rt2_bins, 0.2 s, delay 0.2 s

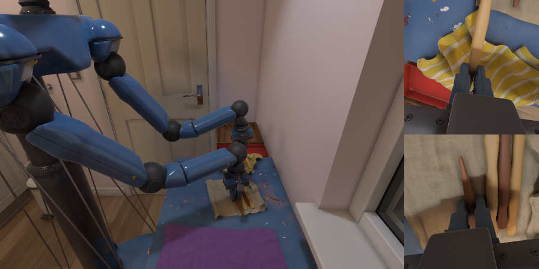R 564 42 836, 0 0 -100, 96 27 0, 13. L 615 259 925, 10 2 -99, -98 -17 -10, 11. Base. Camera 494 -612 1504, -7 87 -48, 100 6 -5

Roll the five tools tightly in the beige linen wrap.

0 128 129 133 128 126 126 228 128 128 128 128 128 128 234 128 128 128
